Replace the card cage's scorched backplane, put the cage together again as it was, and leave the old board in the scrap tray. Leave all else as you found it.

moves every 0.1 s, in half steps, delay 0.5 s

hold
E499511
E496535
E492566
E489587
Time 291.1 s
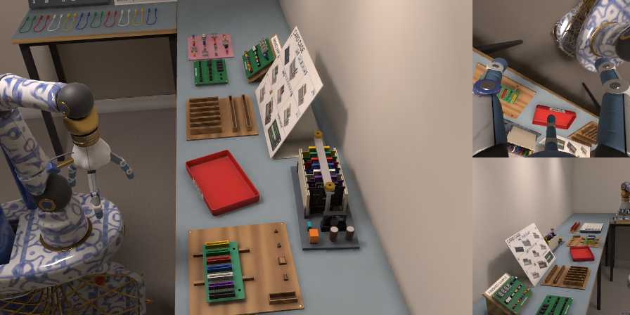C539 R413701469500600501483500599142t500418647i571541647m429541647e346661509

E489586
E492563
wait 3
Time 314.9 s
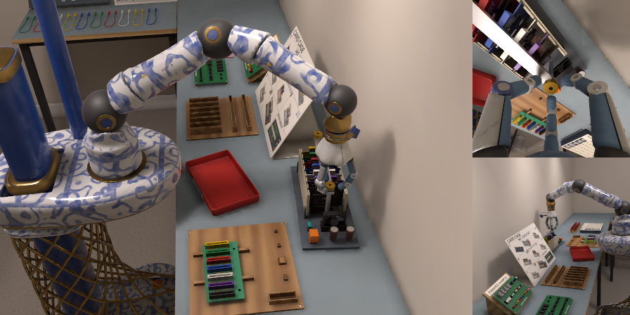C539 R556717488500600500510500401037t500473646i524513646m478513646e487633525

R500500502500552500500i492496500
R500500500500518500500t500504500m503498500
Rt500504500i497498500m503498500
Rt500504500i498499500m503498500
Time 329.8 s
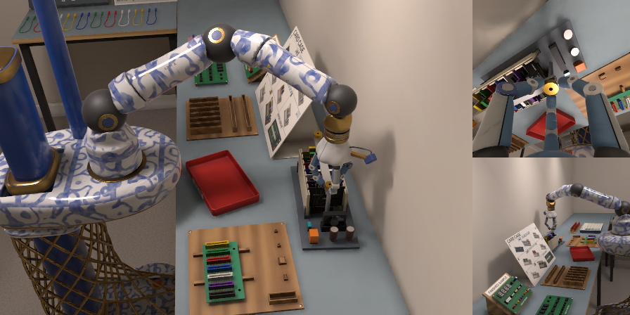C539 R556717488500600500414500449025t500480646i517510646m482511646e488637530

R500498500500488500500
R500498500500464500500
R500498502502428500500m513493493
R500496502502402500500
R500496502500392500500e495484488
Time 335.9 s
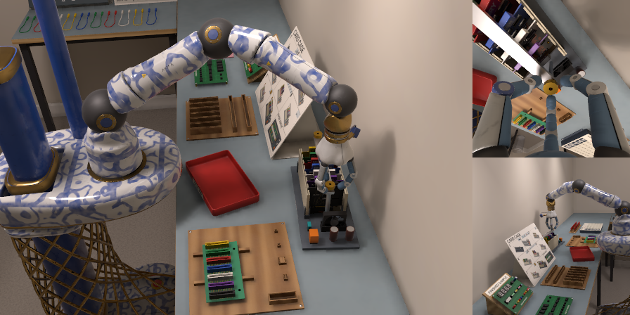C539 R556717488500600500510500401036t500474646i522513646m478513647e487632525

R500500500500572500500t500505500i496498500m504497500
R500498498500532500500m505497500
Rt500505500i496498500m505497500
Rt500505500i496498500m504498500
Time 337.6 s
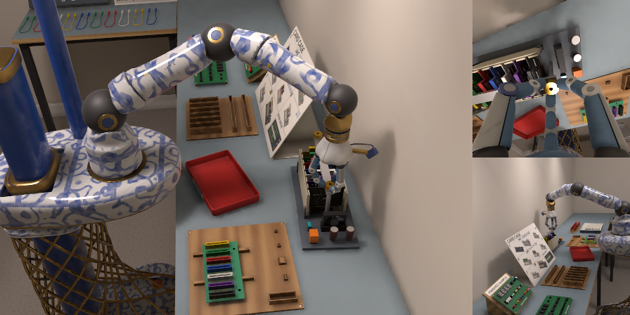C539 R556717488500600499445499416020t500482645i515509645m483509646e487635527

R500498502502392500500
R500498500502392500500
R500498500502392500500
R500498502500392500500e498490482
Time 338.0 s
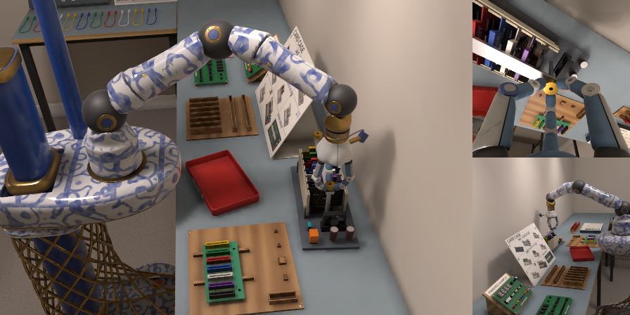C539 R556717488500600500519500402020t500482645i515509645m484509646e486632523

R500498500500392500500
R500498502500392500500
R500498502502392500500
R500498500502390500500
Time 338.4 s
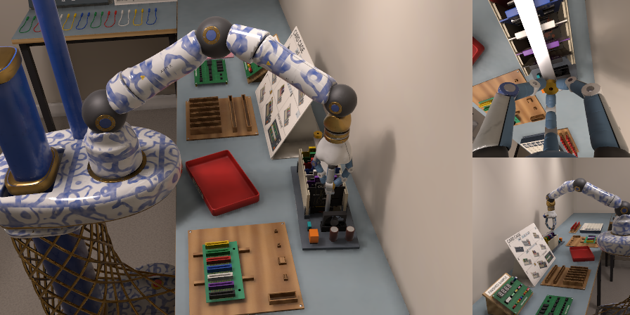C539 R556717488500600500583500444020t500482645i515509645m484509646e485628519

R502498500500392500500
R500498500500392500500e497494484
R500498502500392500500
R500500502500392500500
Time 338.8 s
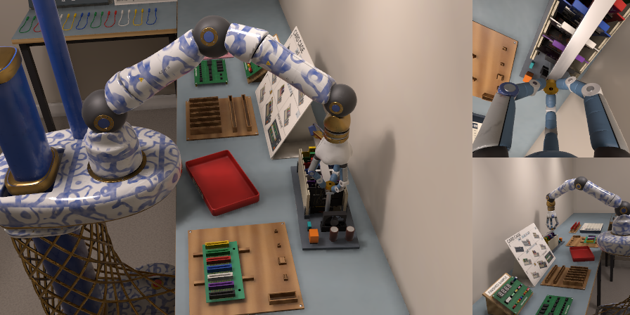C539 R556717488500600500598500518020t500482645i515509645m484509646e484626514

R500500500502392500500
R500500502502392500500m513492493
R500500502500392500500
R500498502500392500500
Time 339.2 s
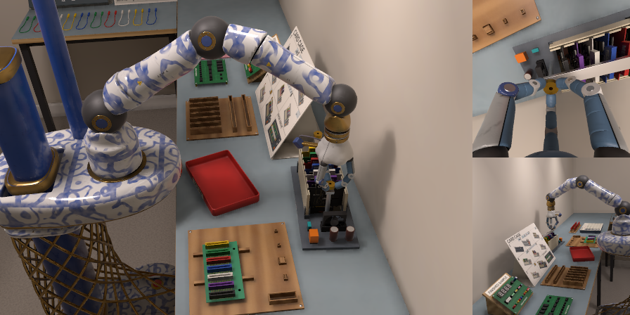C539 R556716488500600500557500582020t500482645i515508645m484509645e483625510

R502498500500392500500
R502498500500396500500e498500482
R502498500500430500500
R502496502
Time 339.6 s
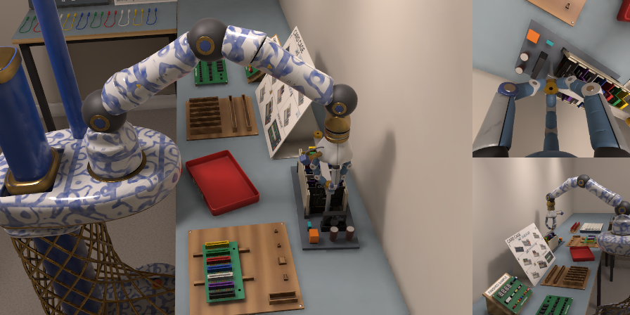C539 R556717488500600500483500598020t500482645i516508645m485508645e483624504

hold
hold
Rt500506498i492496496m507495497
hold
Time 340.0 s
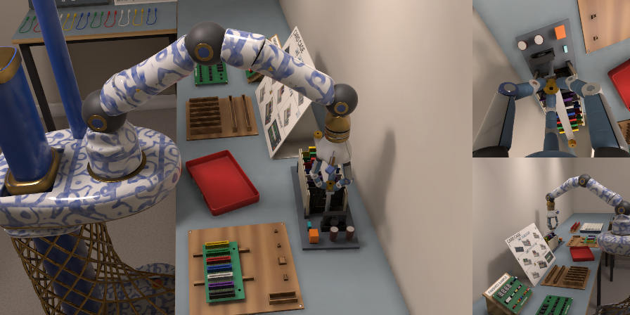C539 R556716488499600500420500561020t500482645i516508645m485509645e482624500

R498498498
R498488500t500507497m508495496
R498478498
R487476483500512500500
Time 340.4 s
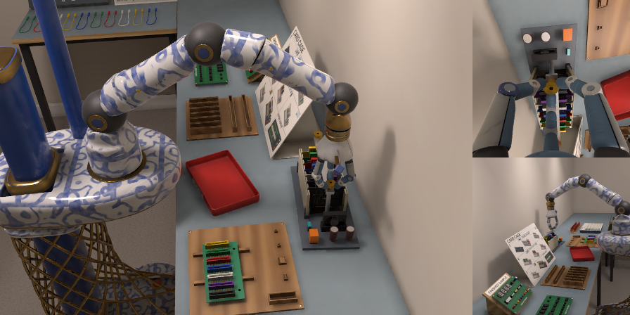C539 R556716488499600500417500556020t500482645i516508645m485509645e482624500

R471484463500526500500
R449496441500534500500
R437508424500538500500
R429518415500538500500
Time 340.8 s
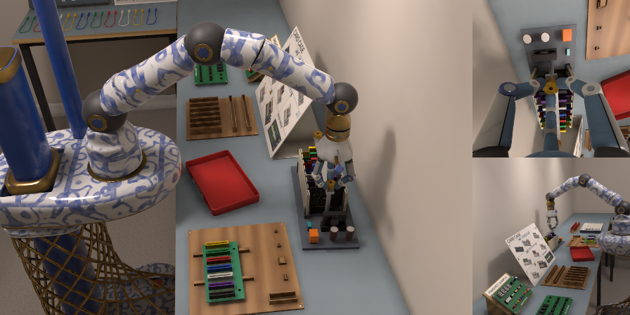C539 R556715488500600500418500557020t500482646i516508645m484508646e481623500

R427526413500538500500
R427532413500536500500
R427536413500536500500e482492472
R429540415500534500500
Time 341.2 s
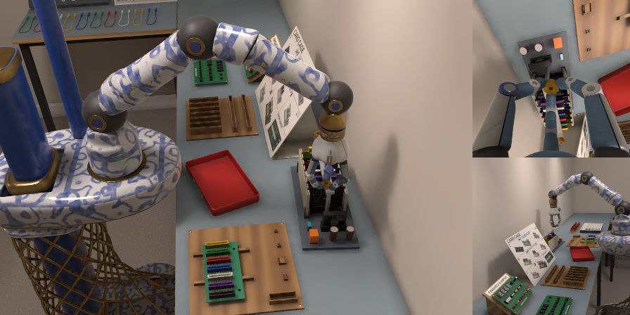C539 R549712479500600500429500571020t500482646i516509645m484508646e476617497

R431546417500534500500t500508496i491494496m510494495
R435556422500534500500t500510496i489494495m512493494
R438566426500534500500t500507497i492495497m508495496
R451576441498532500500t500508496i491494495m510494495
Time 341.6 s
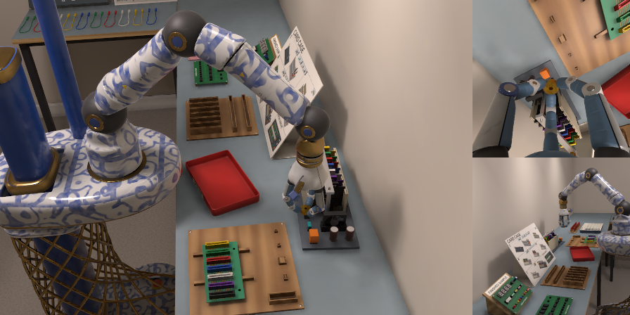C539 R534718461501600500451500587020t500482646i516509645m484508646e471613490

R464584459498530502500t500509496i489493494m511493494
R480578478500518500500t500510495i487492493m513492493
R493562493500506500500i487493493
R498534500
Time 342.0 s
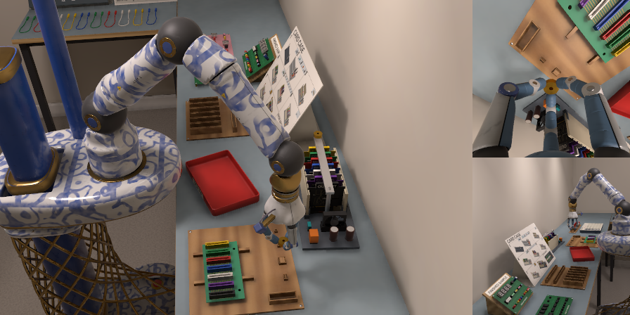C539 R520729444501600501474500597020t500482645i516509645m484508646e470616481

hold
Rt500506497i492495496m508495496
R500498500
Rt500505498i494496497m506496497
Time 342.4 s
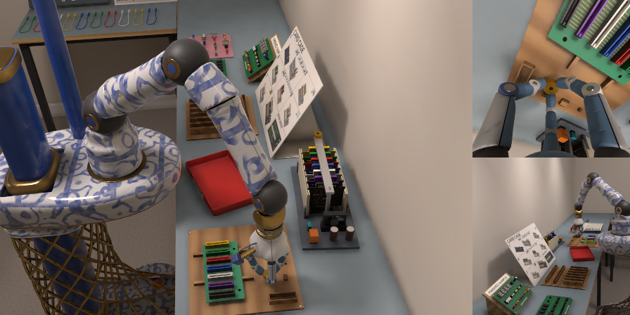C539 R513746437501600501491499600020t500482645i516508645m484508646e474625474

Rt500502499i497499499m503498499
R500498500t500501500i500501500m500501500
Rt500499500i501501500m499501500
Rt500499500i501501500m499501500
Rt500498500i502501500m498501500
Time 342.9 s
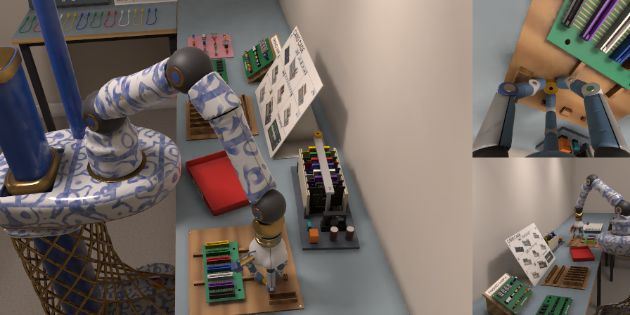C539 R513749437500600500491500600020t500482645i516508645m484508646e474626474

Rt500498500
hold
Rt500498500i502501500m498501500
Rm499501500
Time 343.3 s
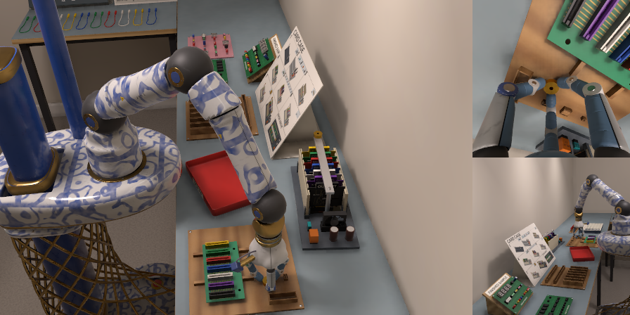C539 R513748437500600500491500600024t500480646i517510646m482510646e474625474

R500486500t500497501i503502501m497502500
R500464500t500497501
R505444512500510500500e489466531
R511430529500524500500
R521428556500534500500
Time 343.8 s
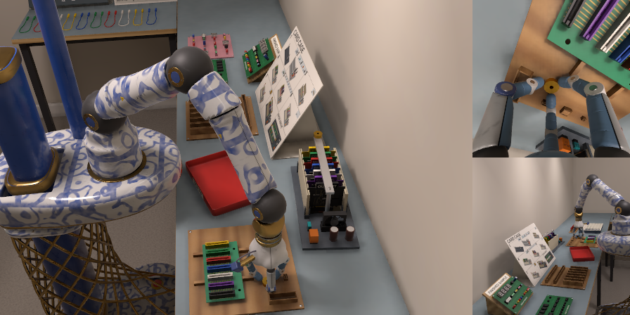C539 R513748437500600500491500600030t500477646i520511646m480511646e474625474

R529434577500538500500
R538444592500538502500
R539452598500536502500
R541456602500536502500
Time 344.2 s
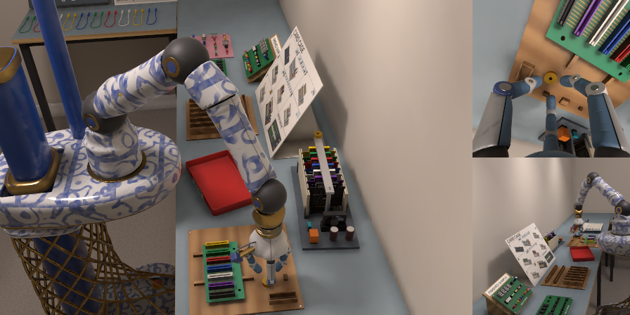C539 R514738439501600500498500600035t500475647i522513647m478513646e472619480

R539460604502536500500
R541464604502536500500
R541466604500536500500e500496568
R543468606500536500500
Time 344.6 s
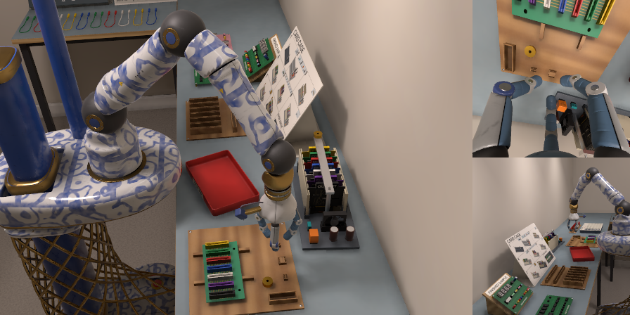C539 R521726457501600499525500597035t500474647i522513647m478513646e471612495

R541472606500534500500
R541474606500534500500
R543474606500536500500
R542476608502536500500
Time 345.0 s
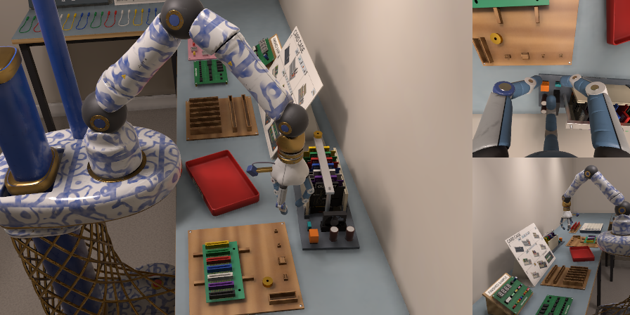C539 R530718479501600500549500587035t500474647i522513647m478513646e470609509

R543478606502536500500
R543480606500538500500
R542484608500538498500
R541486606500538498500e515536556
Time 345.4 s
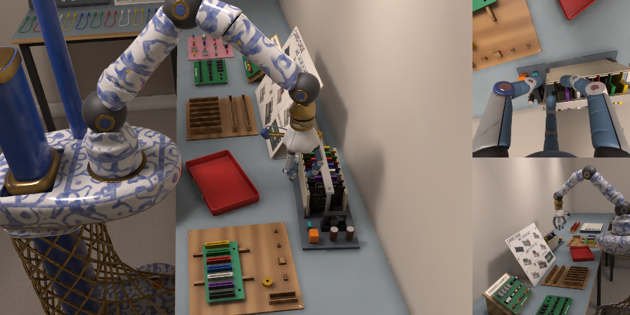C539 R539712502500600499570501572035t500474647i522513647m478513646e470610521

R539488602502540498500
R534496589502540500500
R528506571500540500500
R518514542500530500500
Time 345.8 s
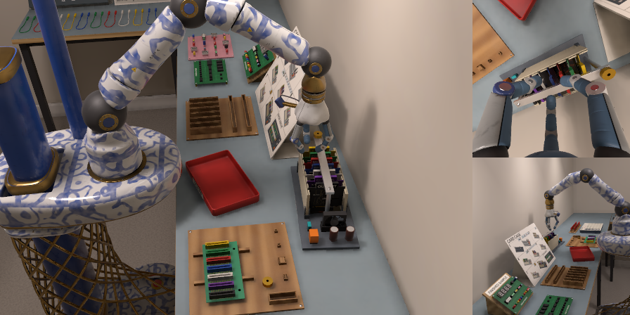C539 R547708524500600499586501551035t500474647i522513647m478513646e472616532

R506522519
R502520502502504498500
R500510498
hold
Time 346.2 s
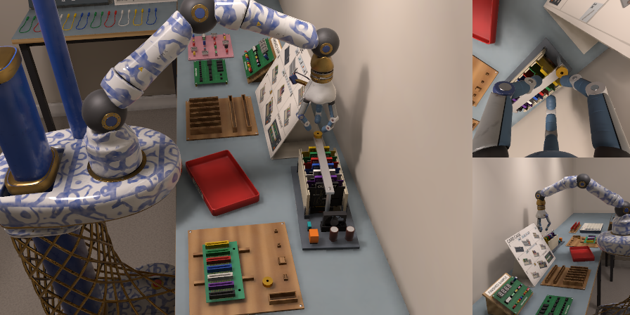C539 R555707543499600499597501524035t500474647i522513647m478513646e476625541

hold
R500500500500502500500
R500506498500514500500
R500512498500526500500
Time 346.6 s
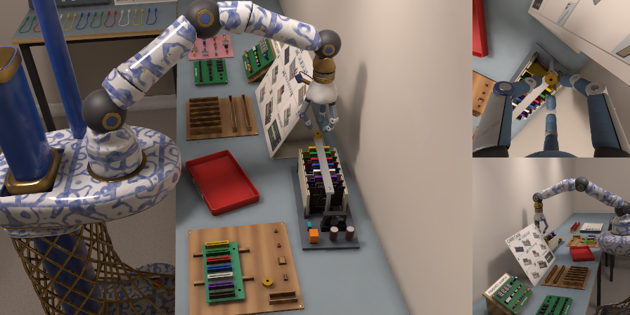C539 R556710545500600500598500518035t500474647i522513647m478513646e477627542

R500518498500532500500
R500522498500530500500t500503500i497498500m502499500
R500526498500518500500t500505500i495497500m504498500
R500526498t500505500
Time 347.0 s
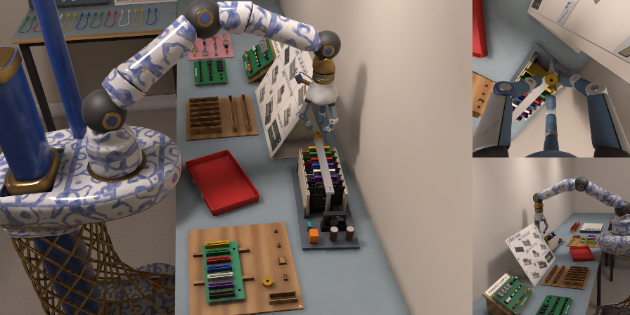C539 R556711545500600500599500514035t500474647i522513647m478513646e477627542

R500516500t500505500i496497500m504498500
R500506500t500501500m504498500
Rt500504498i495497497m504498498
Rt500509496i488494494m510495495
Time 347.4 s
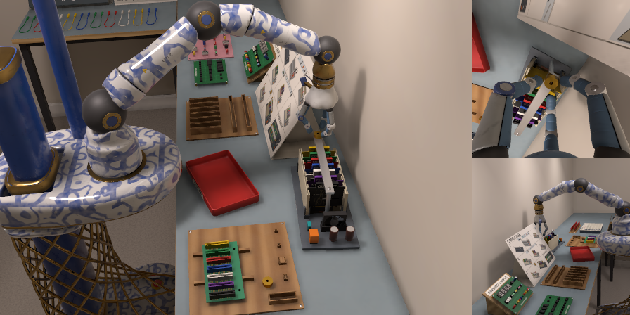C539 R556715545500600500600500495030t500477647i520511647m479512646e478629543

Rt500508497i490495495m507496496
R500500498500494500500t500509496i489494494m508495496
R500500498500480500500t500511495i487492493m510494495
R500500498500442500500t500512494i485491491m512493493
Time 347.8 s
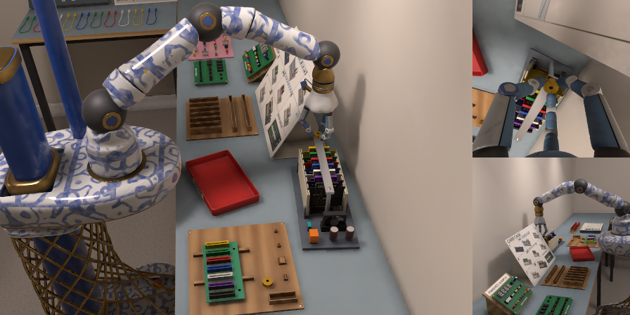C539 R556717545500600500600500495023t500480647i517509647m484509646e479630544

R500498500500408500500t500514493i483489490m514493492e501492486
R502498500500390500500t500515493i482487489m516492491
R500498500502386500500t500515493i482486488m518492490
R500498500502384500500
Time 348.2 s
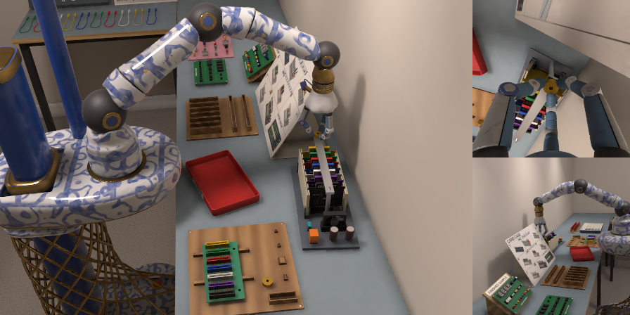C539 R556718545500600500600500501020t500481646i515509646m485508645e479630543

R500498498500386500500m518493490
R500498500500386500500e504494482
R500498500502386500500
R500498500502386500500
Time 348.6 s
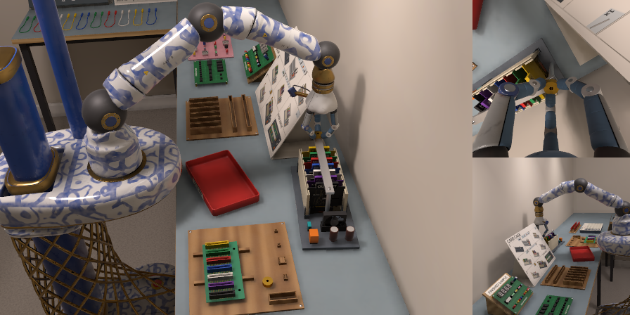C539 R556718545500600500574500567019t500482646i514510646m485507645e480628539

R500498500500386500500
R500498500500386500500i482485488m518493490
R500498500500386500500
R500498500502386500500e504500478
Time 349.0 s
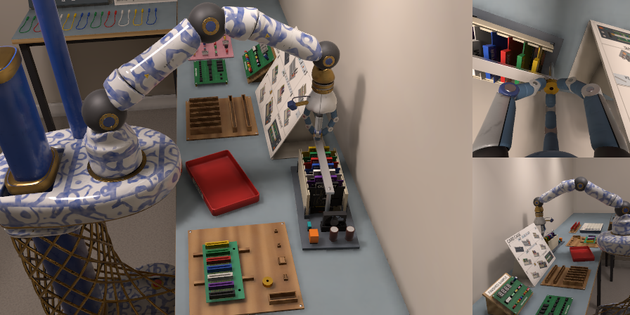C539 R556718545500600500502500600019t500482646i515510646m485507645e481627535

R502498498502394500500
R502498498502432500500i482484488m518494490
R500498500500472500500
hold
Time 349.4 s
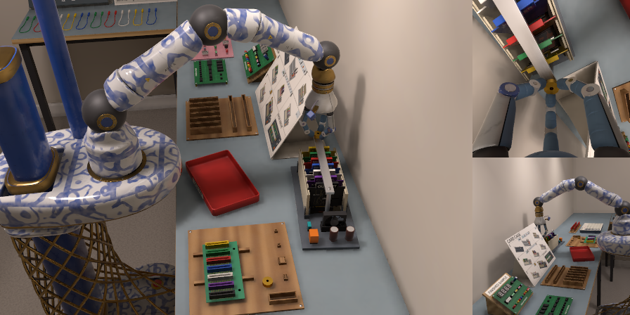C539 R556718545500600500428500569019t500482645i515510646m485508645e482626529

hold
Rt500509496i488487492m512497495
hold
Rt500505498i493493496m506498497
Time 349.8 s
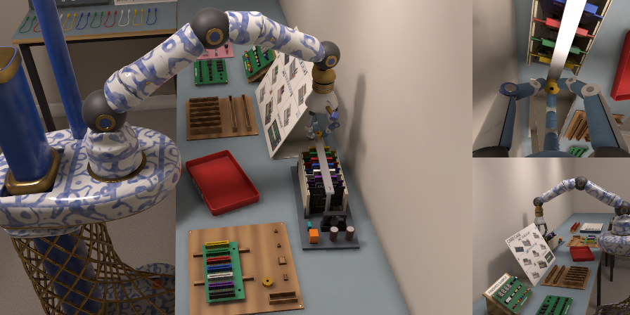C539 R556718545500600500403500525019t500483645i515510646m485508645e483626526

R500500498500496500500t500501500i499501500m500499500
R500500498500506500500t500499500i500501500m499499500
R500500498500530500500i501501500m499500500
R500500500500560500500t500498499m499500499
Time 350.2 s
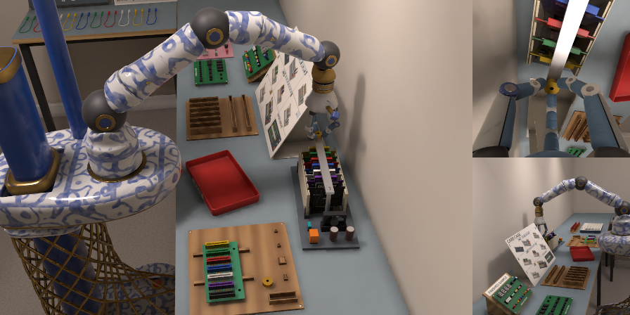C539 R556718545500600500403500525020t500482646i516509646m486510645e483626526

R500500500500586500500m499500499
R500500500500604500500i500501499
R500500500500610500500
R500500500498610500500e493502532
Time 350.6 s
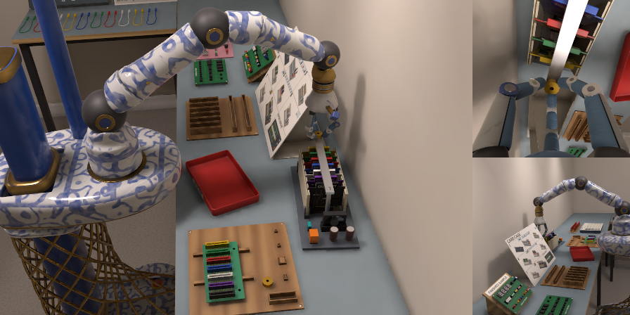C539 R556717545500600500405500533023t500481646i517511647m484510646e482626527

R500500500498610500500m500499500
R500500500498610500500
R500500498500610500500i501500500
R500498498500610500500t500499501i502500501m499501501
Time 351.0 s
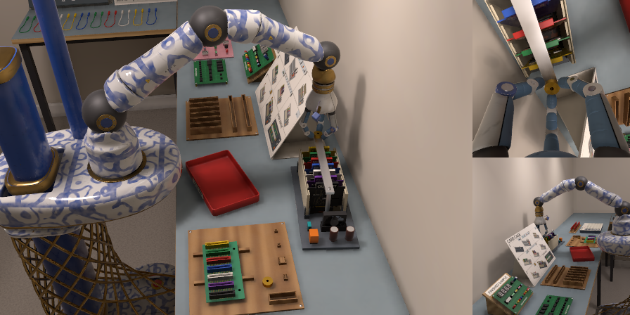C539 R556718545500600501448500585026t500479645i518511646m483511645e481626530

R500500500500610500500t500498501m498501501
R500500500500610500500m498501501
R500500500500610500500m498501501e494510528
R500500500498610500500
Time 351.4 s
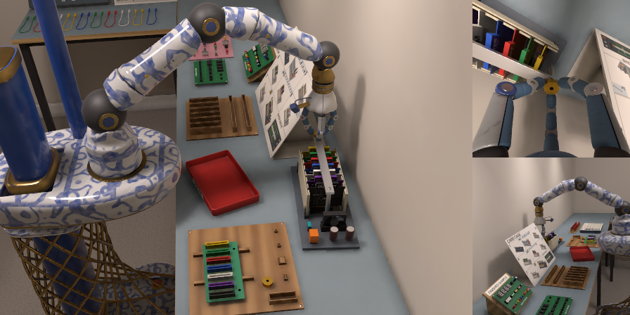C539 R556718545500600500525500597026t500479645i518512646m483510645e480627536

R500500500498610500500
R500498498500588500500t500504500i496497500m504498500
R498500498500548500500
R500500500500512500500t500504500i496497500m504498500
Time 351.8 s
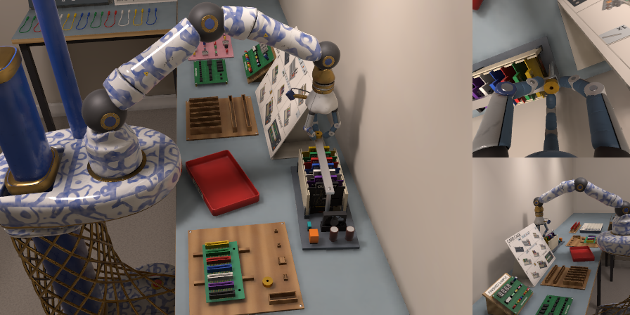C539 R556717545500600500586500550029t500477646i520512647m481511646e479628540

R500500500500490500500t500502499i497498498m502499499
R500498500500462500500t500506497i492495495m507496496
R500498500500424500500t500508496i490494494m509495495
R500498500500396500500
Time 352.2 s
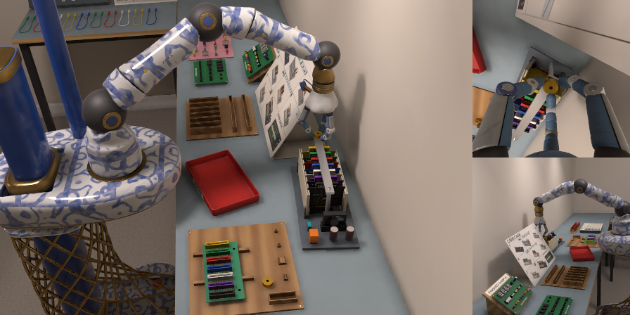C539 R556717545500600500600500493024t500480646i518510647m483510646e479630544

R500498500502384500500i491493495m510496495e502492480
R500498500502384500500t500508496i490492494m511495494
R500498500500386500500t500510495i488491493m513494493
R500496500500384500500i487490492
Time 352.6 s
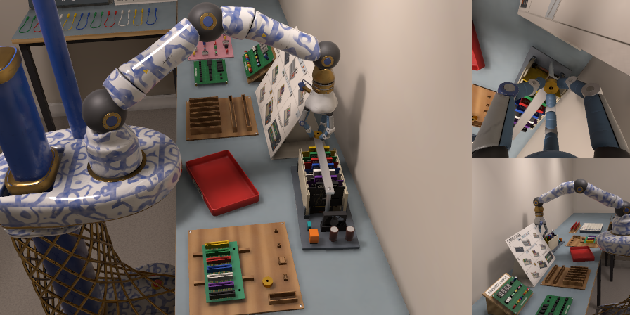C539 R556718545500600500598500519020t500481646i515510646m484508645e479629542

R500496500500384500500
R500496498502386500500
R500496498502386500500
R500498498500386500500e504496480
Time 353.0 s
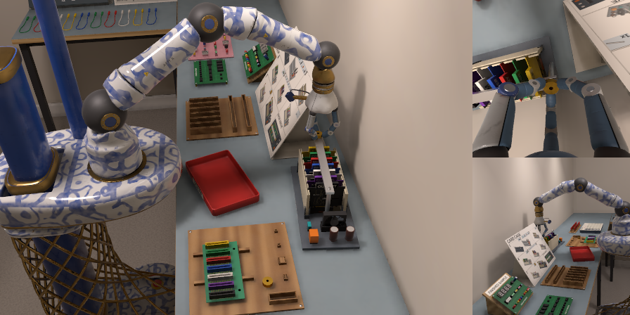C539 R556718545500600500552500585020t500482645i515510646m485508645e480628538

R500496500500384500500
R500496498500384500500
R500496498502384500500
R500496498502410500500
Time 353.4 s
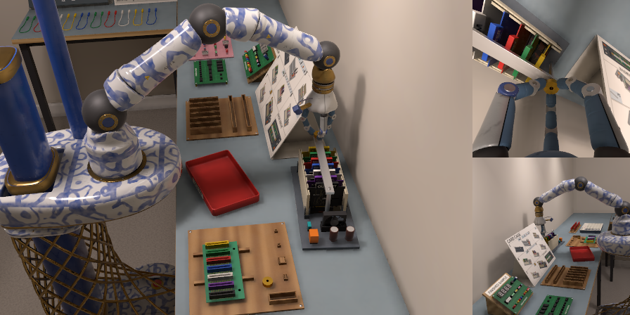C539 R556718545500600500472500596019t500482645i515510646m485508645e481626532

R502496498500454500500t500509496i488489492m513494493
hold
hold
R500500500500500500500
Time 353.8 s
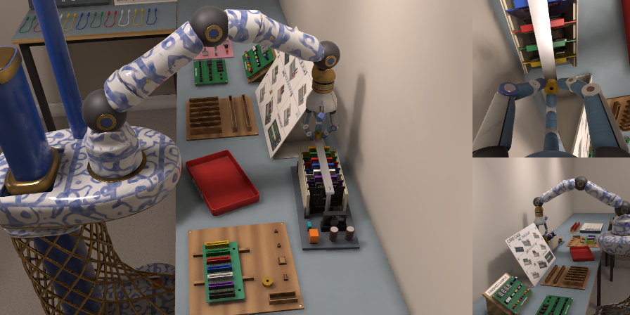C539 R556718545500600500410500544019t500482645i515510646m485508645e482626527

hold
hold
hold
R500498498500498500500t500507497i489490494m511495495
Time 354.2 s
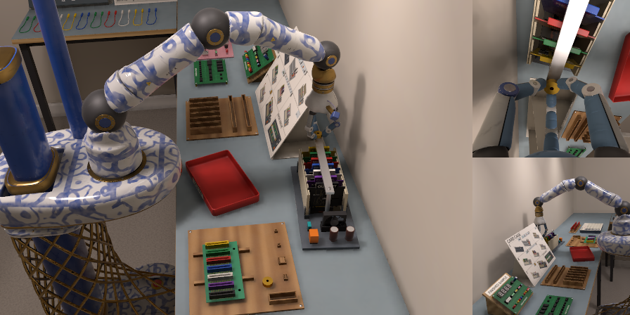C539 R556718545499600500403499525020t500483645i515510646m485509645e483626526

R502496498500500498500t500503499i495496498m505498498
R502496498500520498500t500499500i501500500m499500500
R500498498500546500500i501500500m499500500
R500498498500576500500t500498500i501500500m499500500
R500500500500600500500i500500499
